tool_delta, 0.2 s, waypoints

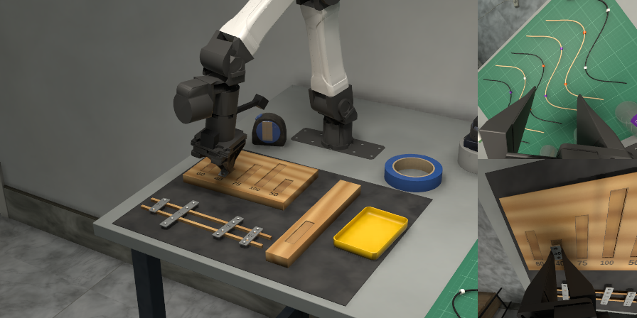R -53 757 1395, -13 99 5, 87 14 -47, 15. L 537 677 968, -25 94 -25, -15 22 96, 75. Camera 790, -2 47 88, 100 4 0

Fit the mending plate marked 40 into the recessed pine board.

R500500501494499503490
